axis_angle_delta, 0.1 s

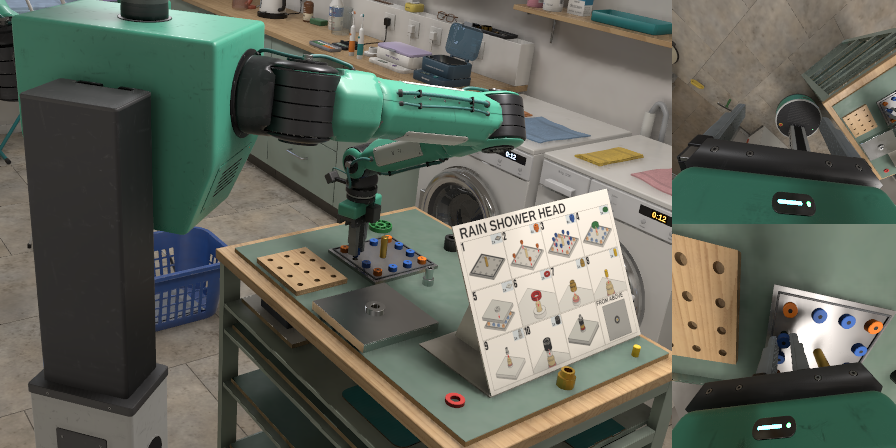R 538 -256 49, 0 -1 -100, 95 -31 0, 18. L 610 294 406, 0 0 -100, 0 -100 0, 110. Base. Camera -1070 -595 837, 89 22 -41, 27 -96 7

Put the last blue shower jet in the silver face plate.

right position: 0.0 0.0 -0.5; rotation: 0.70 0.10 -0.70 0.7; gripper: 0.0
left position: 0.0 0.0 0.0; rotation: -0.99 0.11 -0.01 0.1
base: 0.0 0.0 0.0
